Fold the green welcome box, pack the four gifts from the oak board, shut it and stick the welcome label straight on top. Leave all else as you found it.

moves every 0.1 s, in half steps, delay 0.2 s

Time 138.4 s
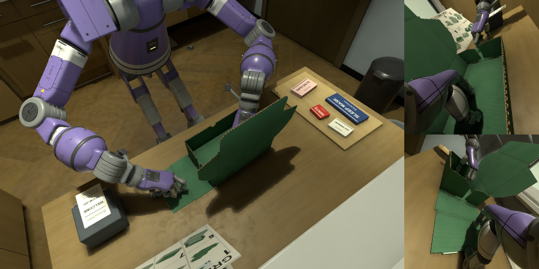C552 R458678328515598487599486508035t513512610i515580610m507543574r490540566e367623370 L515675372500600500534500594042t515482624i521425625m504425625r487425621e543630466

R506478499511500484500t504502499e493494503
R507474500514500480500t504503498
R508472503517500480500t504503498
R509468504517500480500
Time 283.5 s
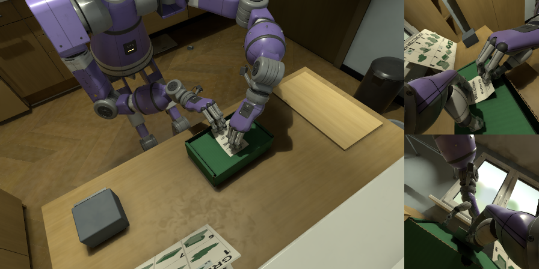C552 R501653375555556438537417458000t516543624i521553625m504553624r488547621e391661417 L517656368508599507569490571067t515494624i519412625m504413625r488412622e531598453

Rt500499500i500501500m500501500r500501500 Li504500500
Rt500499500i500501500m500501500r500502500
Rt500498500i500502500m500502500r500503500
Rt500498500i500503500m500503500r500503500 Lm501497501
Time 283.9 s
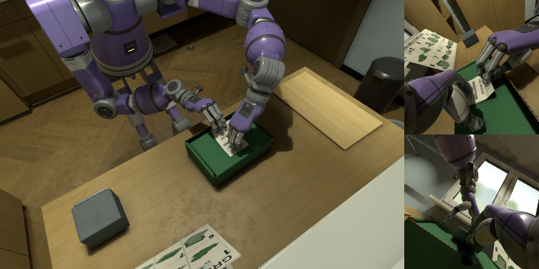C552 R501653375555556438537417458000t516542625i522554626m504553625r488547621e391661417 L517656368508599506569490572068t515494624i520412625m504412625r488412622e531598453

Rt500493500i500506500m500506500r500507500 Lm501496501
Rt499490499i500506500m500507500r500508500 Li502501501
Rt499491499r500509500
Rt498493499r500508501
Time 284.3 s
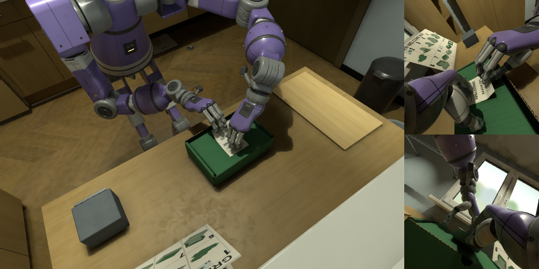C552 R501653375555556438537417458004t516538625i522557626m504557625r488551621e391661417 L517656368508599507569490572068t515494624i522411625m504412625r488412622e531598453

R500500500502500501500t498497499
R500500500512500511500e508500499
R501500498523502519500t499502499 Li500501500
R501498498529500525500 Li499500500m500496501
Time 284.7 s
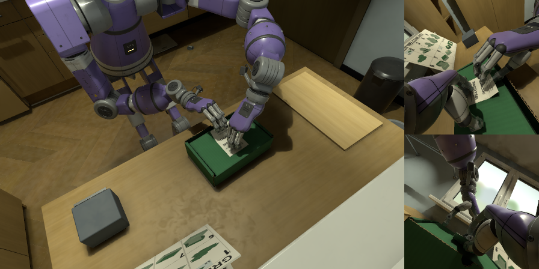C552 R501653375554557438538418457020t515527624i522562626m504562625r488562622e392661416 L516656368508599507570490571068t515494624i523412626m505412625r488412622e531598453

R501498498530500526500t499503500e533492491
R500496500532500527500t499503500e536486469
R500496503532500527500e540480450 Li499500500m500496501
R496496509529498528500t498502500e537478448
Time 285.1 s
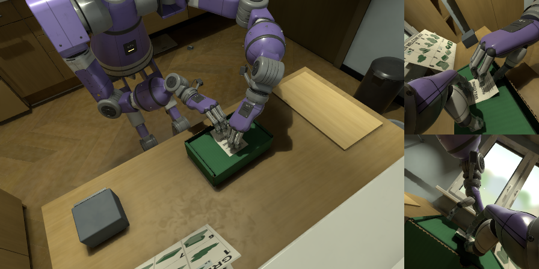C552 R501654375544574449548433444018t515529624i522562626m504562625r488562622e396660416 L516656368508599507570490571068t515494624i522412626m504412625r488412622e531598453

R491494516526498526500t499501500e534480455
R486494520522500521500t500500501e525484468 Li499500499
R485494521517500514500e518490485
R489496516511500508500 Li499500499
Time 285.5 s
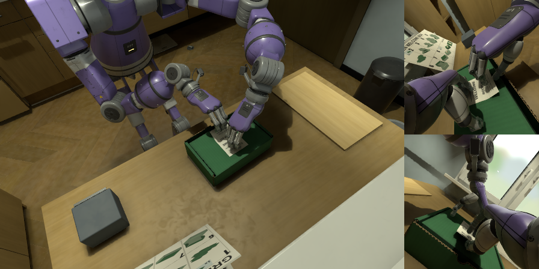C552 R500654377529590467559456432015t514532624i522562626m504562625r488562622e403656406 L516656368508599507570490571068t515494624i522412626m504412625r488412622e531598453

Rt501500500
Li500500501
hold
hold
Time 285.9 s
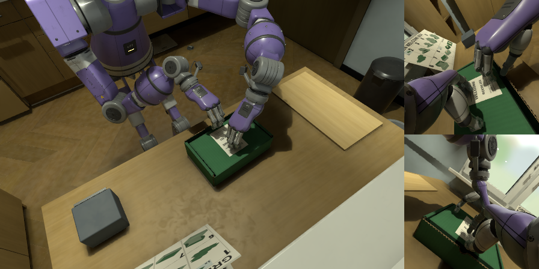C552 R497653381523594474562466429015t515531625i522562626m504562625r488562622e406655405 L516656368508599507570490571068t515494624i521412625m504412625r488412622e531598453

R501500498
R502500497
hold
hold
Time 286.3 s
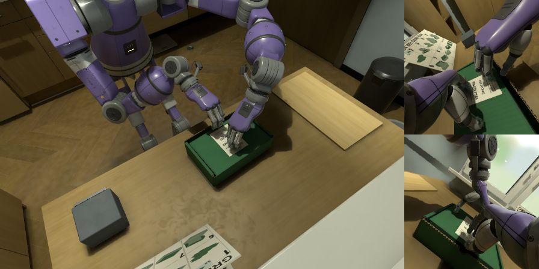C552 R497653381523594474562466429015t515531625i522562626m504562625r488562622e406655405 L516656368508599507570490571068t515494624i521412626m504412625r488412622e531598453

R503500500
hold
Li501500499
R491496496500496500500
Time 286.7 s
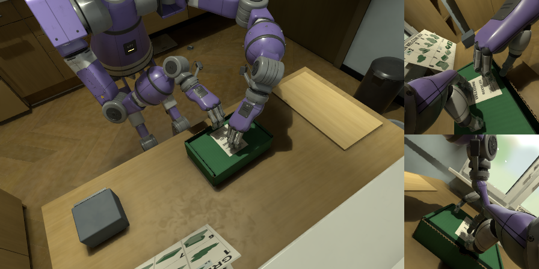C552 R497653381523594474562466429015t515531625i522562626m504562625r488562622e406654405 L516656368508599507570490571068t515494624i521412626m504412625r488412622e531598453

R476484488500486500500e473498469 L500512507m500496502
R461476480500480500500e454490436 L496512512
R449472469500476500500e438480415 L489512519i499500501
R438474459502478501500e429480423 L480514528
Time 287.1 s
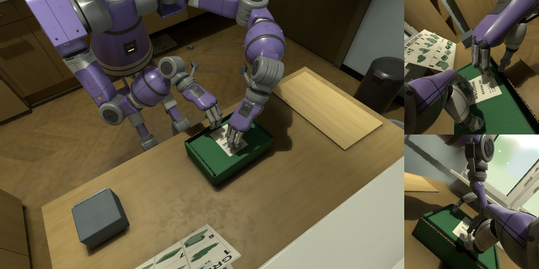C552 R493650379525594476567465434015t515531625i522562626m504562625r488562622e401654398 L516655369508599507570490571068t515494624i522412625m503411625r488412622e532598453

R432476450502480501500e422482440 L476514537m502498501
R431478445500484500500e418480453 L474514540
R430482439500486500500 L476512542m502499501
R433484438500486500500 L477512540m502500501
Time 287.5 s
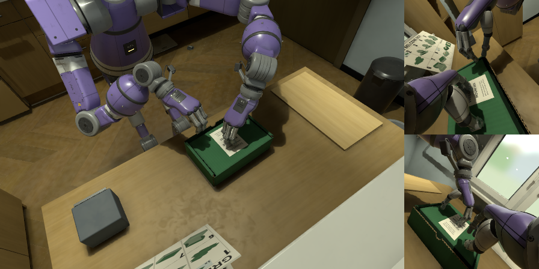C552 R481645371528594480575466444015t515531625i522562626m504562625r488562622e389651387 L512656373508599506569490571069t515494624i521412626m503410626r488412622e533598457

R438484442500488500500 L477512536
R449486454500490500500 L482512529m502501501
R464492468 Le503494507
R481496482502498501500 Lm502501501
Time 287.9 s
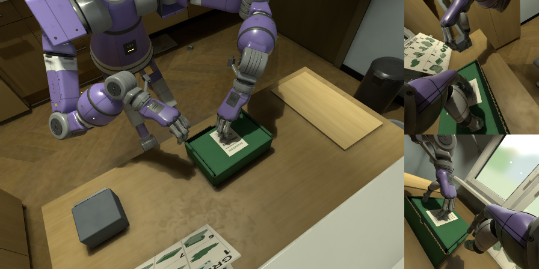C552 R468642359530594482580465451015t515531625i522562626m504562625r488562622e371645379 L508656380509599507570489571068t515494624i521412626m504410625r488412622e535597463

hold
R500500497
hold
hold
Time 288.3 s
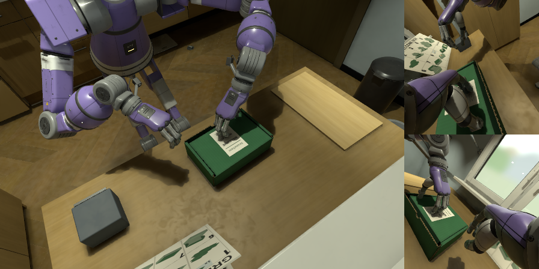C552 R464641355530594483581466453015t515531625i522562626m504562625r488562622e365642377 L507656381508599507570489571068t515494624i521412626m504411625r488412622e535596465

Lm501501501
Lm501502501
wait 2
Rt500495500i499506500m500505501r500506500 L498492503
Rt500489500i499511500m500511501r500511500 L499474504
Rt500484500i500516500m500516500r500514500 L518464515m500501500
R499500502t500482500i500517500m500517500r500516500 L545464534m499500499
Rt500484500i500516500m500516500r500516500 L566466549m499499499
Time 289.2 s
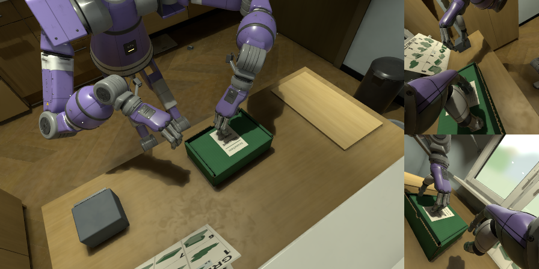C552 R464641355530594483581466453029t515525625i521569626m504569626r488570622e365642377 L507653382509599508570488570067t515494624i521412626m505413626r488412622e535596464

L577460557
L582458560e508474562
L582456560
L577460557
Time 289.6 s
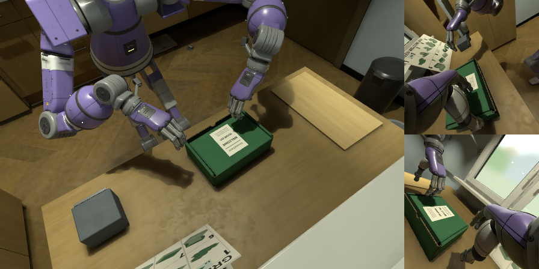C552 R464641356530594483581466453066t515506625i521588626m504587626r488588622e365642377 L524644394509599508570488571068t515494624i521412626m504412625r488412622e538591478

L571464552
L556472542
L538482526
L518492513
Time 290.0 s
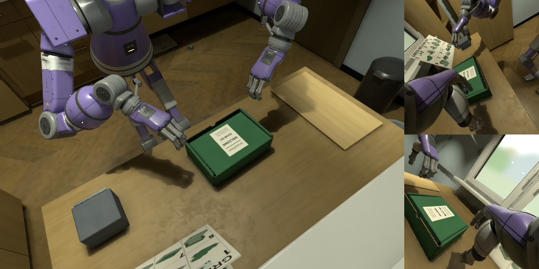C552 R464641356530594483581466453067t515506625i521588626m504588626r488588622e365642377 L537637404509599508570488571068t515494624i521412626m504412625r488412622e538588485

L507496505
hold
hold
hold
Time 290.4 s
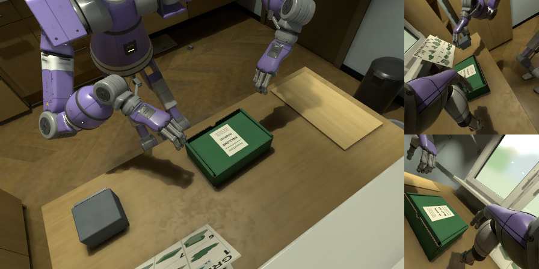C552 R464641356530594483581466453067t515506625i521588626m504588626r488588622e365642377 L541635406509599509570488570068t515494624i521412626m504412625r488412622e538588487

hold
hold
hold
hold
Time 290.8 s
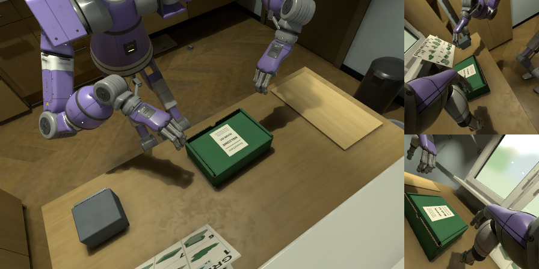C552 R464641356530594483581466453067t515506625i521588626m504588626r488588622e365642377 L541635406509599509570487570068t515494624i521412626m504412625r488412622e538588487

hold
hold
hold
hold
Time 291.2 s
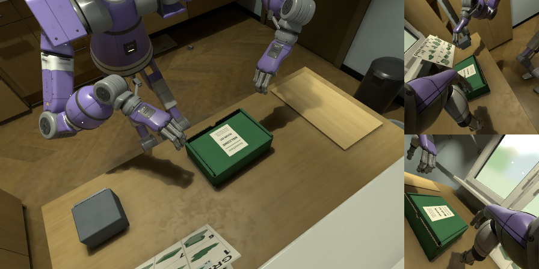C552 R464641356530594483581466453067t515506625i521588626m504588626r488588622e365642377 L541635406509599509570487570068t515494624i521412626m504412625r488412622e538588487

done
